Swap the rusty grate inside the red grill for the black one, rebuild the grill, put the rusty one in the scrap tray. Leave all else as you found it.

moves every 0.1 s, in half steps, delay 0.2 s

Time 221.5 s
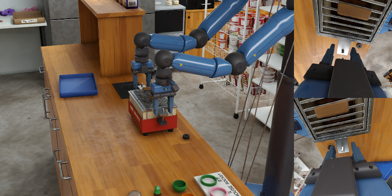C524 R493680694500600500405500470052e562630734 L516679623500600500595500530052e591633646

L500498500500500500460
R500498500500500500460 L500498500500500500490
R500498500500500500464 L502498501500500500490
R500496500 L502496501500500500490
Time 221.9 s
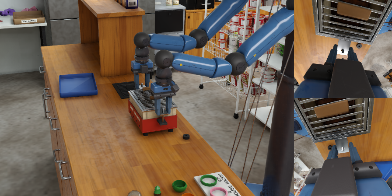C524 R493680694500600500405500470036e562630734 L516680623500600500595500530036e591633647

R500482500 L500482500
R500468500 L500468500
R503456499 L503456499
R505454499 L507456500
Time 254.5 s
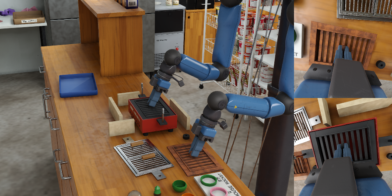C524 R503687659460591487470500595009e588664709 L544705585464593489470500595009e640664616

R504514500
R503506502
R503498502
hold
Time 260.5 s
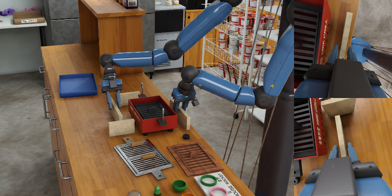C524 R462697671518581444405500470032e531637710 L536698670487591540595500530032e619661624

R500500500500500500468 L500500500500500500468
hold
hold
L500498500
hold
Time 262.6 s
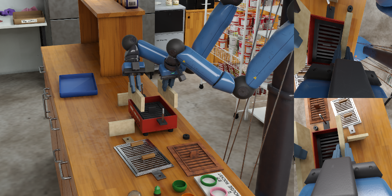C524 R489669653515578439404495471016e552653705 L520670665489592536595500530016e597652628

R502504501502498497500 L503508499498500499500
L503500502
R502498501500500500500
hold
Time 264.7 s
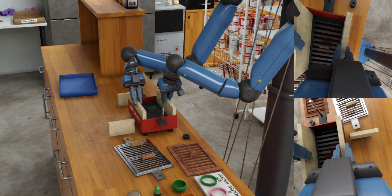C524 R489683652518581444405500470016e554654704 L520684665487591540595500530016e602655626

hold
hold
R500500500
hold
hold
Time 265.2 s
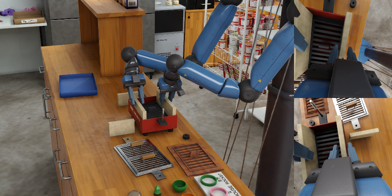C524 R489683652518581444405500470033e554654704 L520684665487591540595500530032e602655626

R500484500 L500492500
R500456500 L500480500
R500444504503508499500 L500470500
R497456512510520499500 L501466498
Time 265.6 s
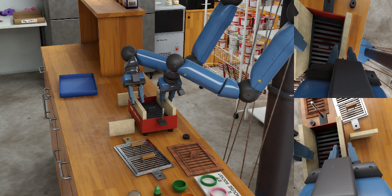C524 R489680652518581444405500470033e554654704 L520683665487591540595500530032e602655626

R493474528513532498500 L494470494499494497500
R488488544514538499500 L479478488496482495500
R482498566513546501500 L457484474492464493500
R476502588514560504500 L432486457491444492500
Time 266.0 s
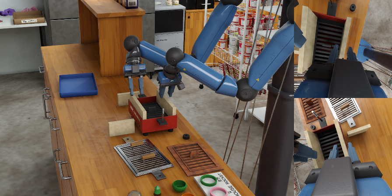C524 R488672657508585448401502488033e554654704 L519676664487591539594499534032e600654626

R473504600513568505500 L415488447489432491500
R472508602508572507500 L407490440490424494500
R475516601504574505500 L407496438492420498500
R477526601502574504500 L407506438495418501500
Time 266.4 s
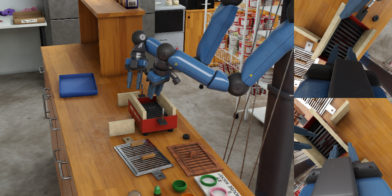C524 R482673679480589459408498540033e563658711 L501674653477595522566498575032e588646627

R478536596500572500500 L410520440494416506500
R480546593499570497500 L414538442496416511500
R483548583497564498500 L425550451498422515500
R485544568496552500500 L440554460501434517500
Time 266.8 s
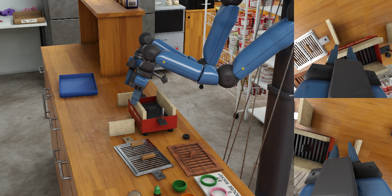C524 R478679698463589474438498578033e570661714 L483677642468595504516502599032e580639627

R490534548497536501500 L458548473502452515500
R495522525500520500500 L479534485501472510500
R499512509500508500500 L492518493500488504500
R502506501 L499510497
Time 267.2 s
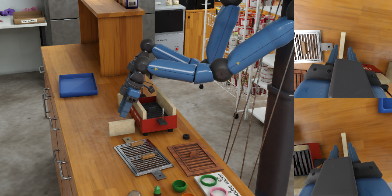C524 R475688711457589486469500595033e576662716 L471688634460591488471500596032e574633628

hold
L500500500
R500500500
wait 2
R500516500 L500516500
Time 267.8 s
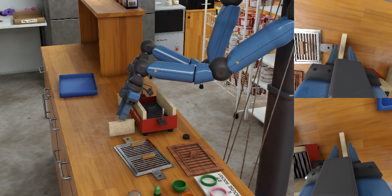C524 R475689712457589486470500595033e576662716 L471689634460591487470500595032e573632628

R500532500 L500534500
R500538500 L502538501
R500536500 L499534502
R502522501 L500520500
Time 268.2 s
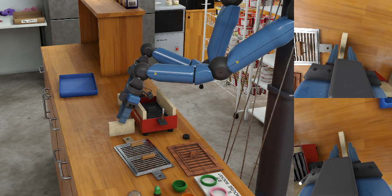C524 R475694712457589486470500595033e577663716 L471694634460591487470500595032e573632629

L502506501
hold
hold
R500498500500500500468 L501498498500498500468
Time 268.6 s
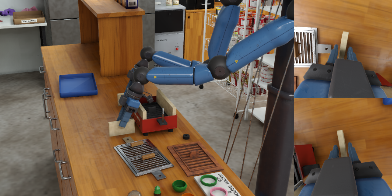C524 R475698712457589486470500595033e578663715 L471698634460591487470500595032e572631629

hold
R500500500
hold
hold
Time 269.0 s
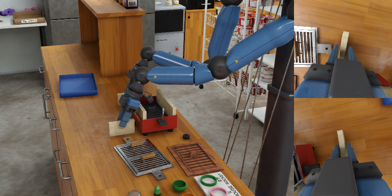C524 R475697712457589486470500595018e578663715 L471698634460591487469500595032e572631629

hold
R501498498 L500496500
R502484497 L502482501501502503500
R505466496 L502462501502502508500
R509442489501500503500 L502436501503502518500
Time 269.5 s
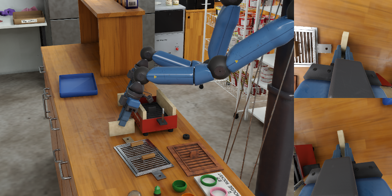C524 R475697712457589486470500595015e578663715 L471698634460591487469500595015e572631629

R517426480 L503414502503502527500
R523412474498500503500 L506400501504502533500
R522404471498500503500 L509394501503502534500
R523402469498500503500 L523400500503502527500
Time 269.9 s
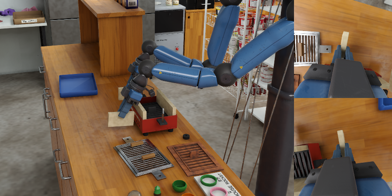C524 R477686709456589486470500595015e578663715 L471685634449585489471494596015e580639627

R522404467498500503500 L543412502503502514500
R530418457498500503500 L571440502501500491500
R539434446500500504500 L593468504497500473500
R549458436500500504500 L606488502497498461500
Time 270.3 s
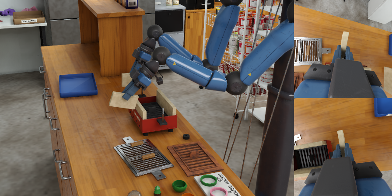C524 R482666702453587485470500595015e574662714 L476664634433574493474487596015e590647626

R554482432498500503500 L608502502499496455500
R546510439 L596512503498498460500
R535530453499498502500 L577520504499498471500
R520536475498498503500 L550522502499498483500
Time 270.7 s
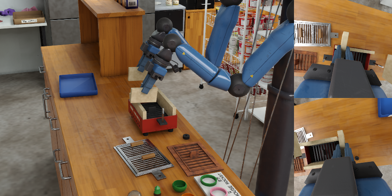C524 R492656689451586485470500596015e576662710 L498660634454588491471495596015e592649627

R508532491 L524520503500500493500
R501520498 L508512502
R500508500 L503506502
hold
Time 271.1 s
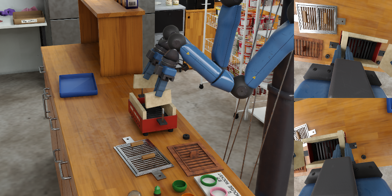C524 R497664682449585484470500595015e586664711 L510665635467594490470500595015e596651627

hold
hold
R502508501 L500508500
R502518501 L500518500
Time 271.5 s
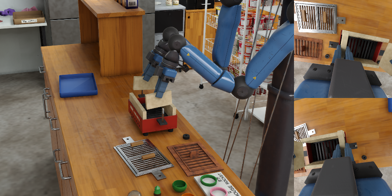C524 R496664682449585484470500595015e586664711 L510665635467594490470500595015e596652627

R504518500 L498516499
R506512501 L498512499
R502516501501500494500 L500516500499500506500
R497526498504500489500 L506526501496500511500
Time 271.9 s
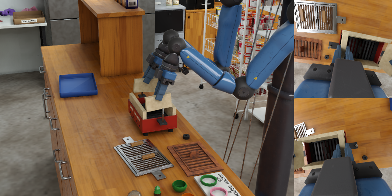C524 R497668682449585484470500595015e588664712 L510668635467594490470500595015e597652627

R495538497504500489500 L508538502496500511500
R496546500502500492500 L505544499498500508500
R497544505 L505542496500500504500
R499536506 L505538496
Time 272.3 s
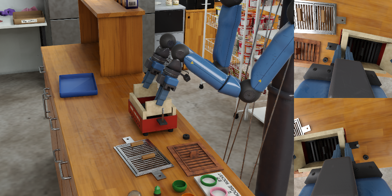C524 R496675682455588486470500595015e587664712 L510675635461591488470500595015e603655626

R500528504 L505530496
R501522503 L501520498
R502512501 L501512498
hold
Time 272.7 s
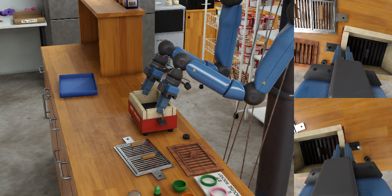C524 R495683683456589486470500595015e590664713 L511683634460591488470499595015e608657625

hold
R500502500500500500527 L503504499498500499527
hold
hold
L500500500
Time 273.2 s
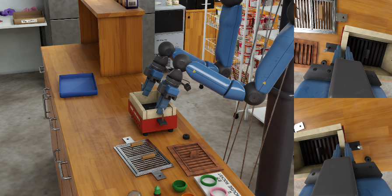C524 R496683683456589486470500595015e591664713 L511684634460591487470500595018e608658625

hold
hold
R500494500 L500484500
R500484500 L500456500
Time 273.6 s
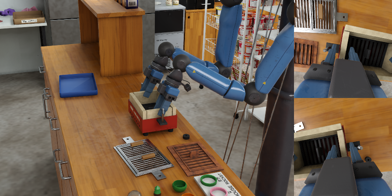C524 R496684683456589486470500595042e591664713 L511684634460591487470500595042e608658625

R500472500 L498434496499508509500
R500462500 L493422489495522525500
R499458495505494499500 L494430471490534524500
R497462486511482497500 L497446447487538511500
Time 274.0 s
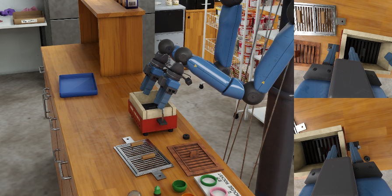C524 R495680683456589486470500595042e589664713 L511674633455588489475499597042e607657625

R490474473515474495500 L497468426485536494500
R481490458517470494500 L498488410483532481500
R470498440519464495500 L499502404484532472500
R467502427520456493500 L500504402484532467500
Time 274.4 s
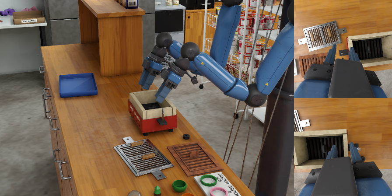C524 R493673678461591488453492588042e578663708 L510664618451587494505510599042e605657619

R465500419521450492500 L503506402486534469500
R464500416521450492500 L504508403488536470500
R464500416520448491500 L506516404490536471500
R467502415518446490500 L504528407492538474500
